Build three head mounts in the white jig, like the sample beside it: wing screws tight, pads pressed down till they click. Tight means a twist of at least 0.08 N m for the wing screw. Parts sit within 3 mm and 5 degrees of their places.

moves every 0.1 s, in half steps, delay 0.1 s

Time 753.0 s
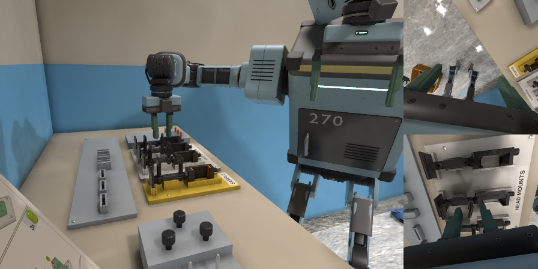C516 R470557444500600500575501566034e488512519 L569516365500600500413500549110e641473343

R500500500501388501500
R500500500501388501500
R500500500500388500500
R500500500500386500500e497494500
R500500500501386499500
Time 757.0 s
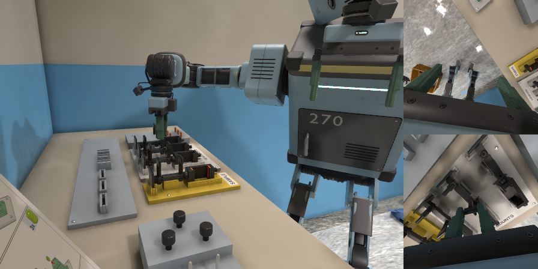C516 R470557444500600500525500597027e487513519 L569516365500600500413500549110e641473343

R499500501500612500500
R500500500500612500500
R500500500499612501500
R500500500499598501500
R500500500500556500500
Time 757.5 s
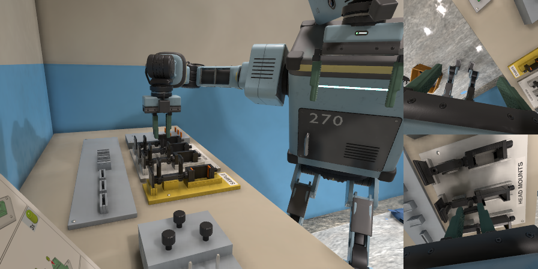C516 R470557444499600500596501527027e487513519 L569516365500600500413500549110e641473343

hold
R500500500500502500500
hold
R500500500500500500510
R500500500500500500507
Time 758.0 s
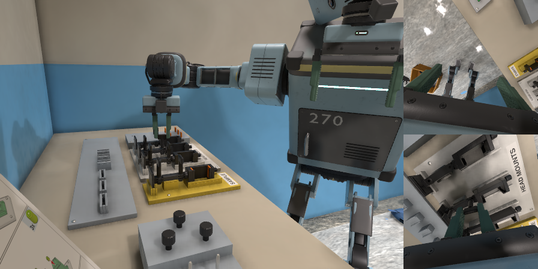C516 R470557444499600500599501511028e487513519 L569516365500600500413500549110e641473343

hold
hold
R500500500500486500500
R500500500500444500500e499494501
R499500501500404500500
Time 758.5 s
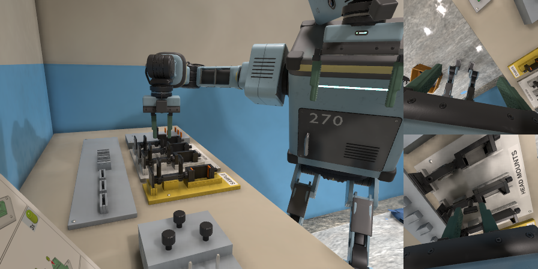C516 R470557444499600500598501521034e487513519 L569516365500600500413500549110e641473343

R500500500500390500500
R500500500500388500500
R500500500501388501500
R500500500501388501500
R500500500500388500500
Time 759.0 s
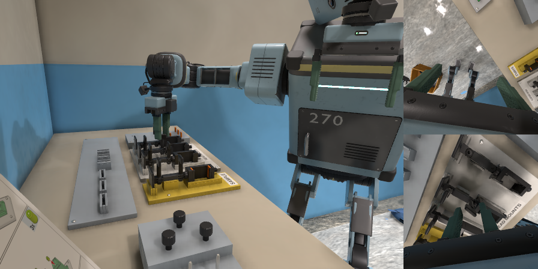C516 R470557444499600500531500595034e487513519 L569516365500600500413500549110e641473343

R500500500501386499500e500494500 Le499500501
R500500500501388499500
R500500500500388500500
R500498500500388500500
R501500501500388500500
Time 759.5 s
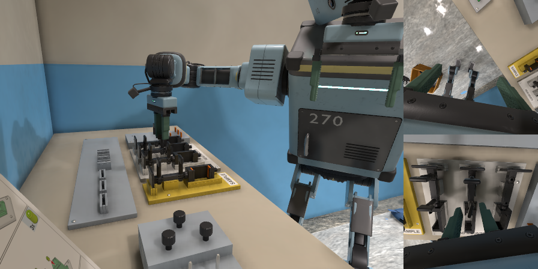C516 R470557444500600500424500565034e487512519 L569516365500600500413500549110e641473343

R500500500500388500500
R500500500500388500500e497494500
R500500500501388501500
R500500500500386500500
R500500500500386500500
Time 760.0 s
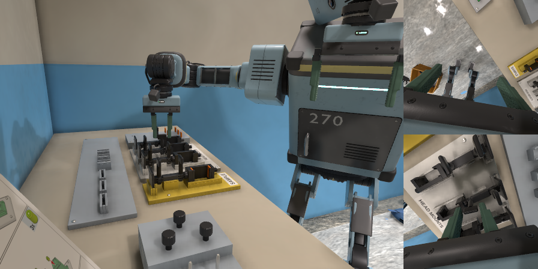C516 R470557444500600500407500464034e487512519 L569516365500600500413500549110e641473343

R500500500500388500500
R500500500500388500500
R500500500500388500489
R500500500500388500500e499496501
R500500500500402500466
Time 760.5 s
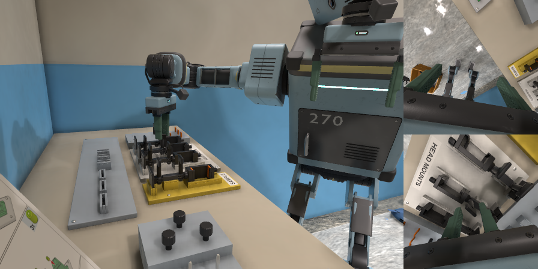C516 R470557444500600500476500403034e487513519 L569516365500600500413500549110e641473343

R500500500500444500500
hold
hold
hold
hold
